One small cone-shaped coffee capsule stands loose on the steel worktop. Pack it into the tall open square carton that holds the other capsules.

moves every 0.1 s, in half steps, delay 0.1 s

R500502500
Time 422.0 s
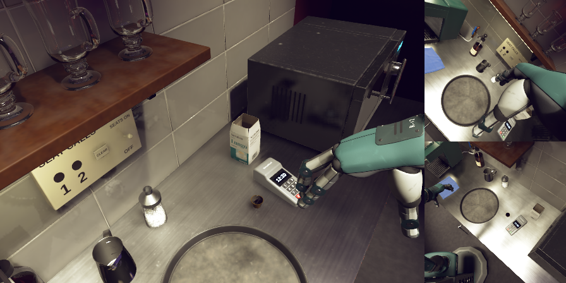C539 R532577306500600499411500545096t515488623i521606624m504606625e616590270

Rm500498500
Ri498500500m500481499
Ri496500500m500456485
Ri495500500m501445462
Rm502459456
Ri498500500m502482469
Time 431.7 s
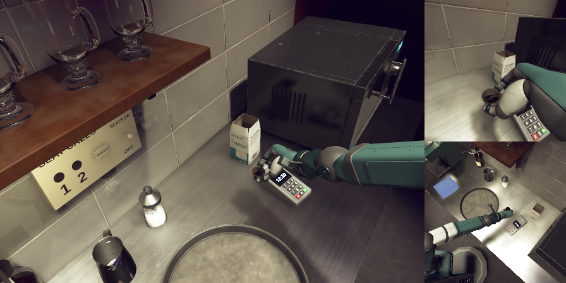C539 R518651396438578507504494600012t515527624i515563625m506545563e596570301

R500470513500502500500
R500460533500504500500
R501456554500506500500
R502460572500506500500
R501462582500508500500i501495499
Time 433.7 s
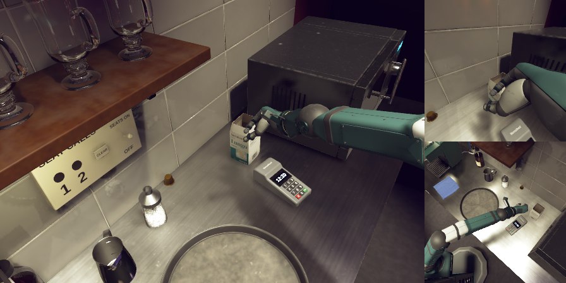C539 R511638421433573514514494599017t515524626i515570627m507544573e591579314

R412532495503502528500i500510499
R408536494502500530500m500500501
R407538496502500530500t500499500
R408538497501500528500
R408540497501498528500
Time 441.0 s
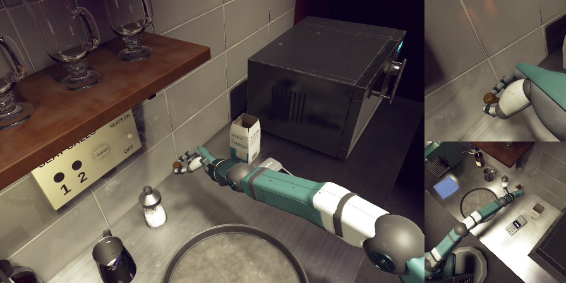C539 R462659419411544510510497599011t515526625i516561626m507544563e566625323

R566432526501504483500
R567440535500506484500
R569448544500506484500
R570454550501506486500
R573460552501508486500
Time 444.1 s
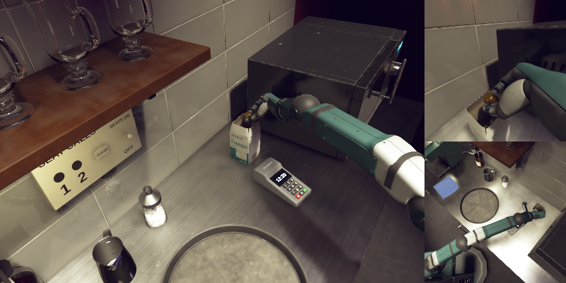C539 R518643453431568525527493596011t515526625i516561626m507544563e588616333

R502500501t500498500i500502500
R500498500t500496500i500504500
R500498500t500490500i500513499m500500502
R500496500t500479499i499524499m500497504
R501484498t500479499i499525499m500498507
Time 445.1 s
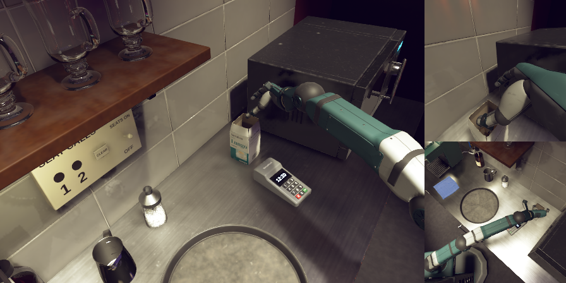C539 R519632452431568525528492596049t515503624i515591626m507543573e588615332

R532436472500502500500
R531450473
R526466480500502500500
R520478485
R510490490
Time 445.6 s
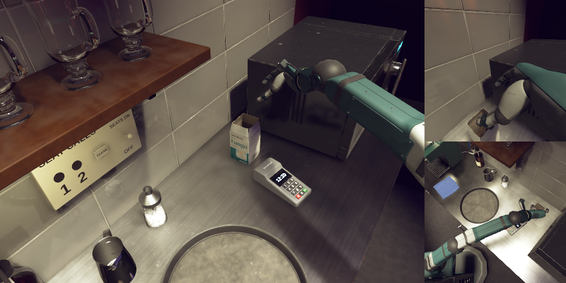C539 R527616446432568527530492595049t515503624i515590625m507544574e593603325

hold
hold
hold
hold
hold
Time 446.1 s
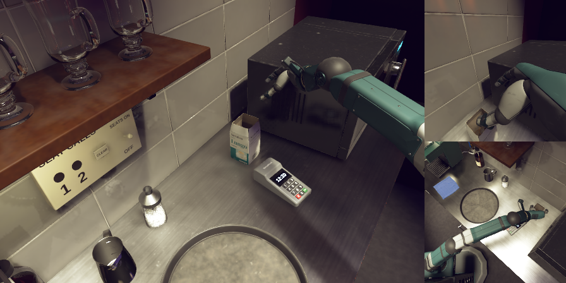C539 R528614445432568527530492595049t515503624i515590625m507544574e594601324

hold
hold
hold
hold
hold
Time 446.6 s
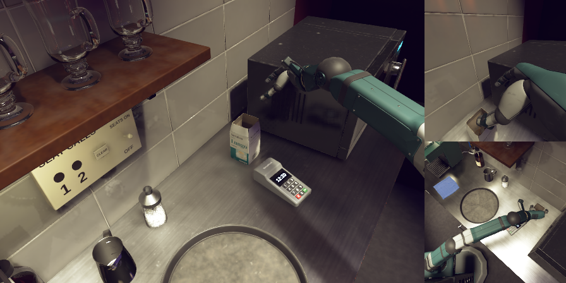C539 R528614445432568527530492595049t515503624i515590625m507544574e594601324

done
